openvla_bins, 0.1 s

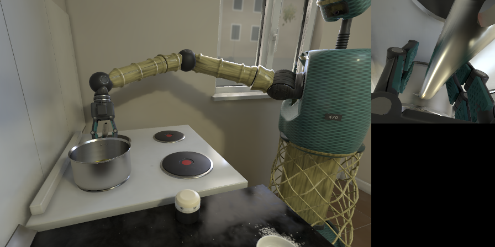R -309 66 743, 12 99 -11, 95 -8 30, 53. Camera 361, 1 -95 -31

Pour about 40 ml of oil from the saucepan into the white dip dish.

128 133 130 128 128 128 120
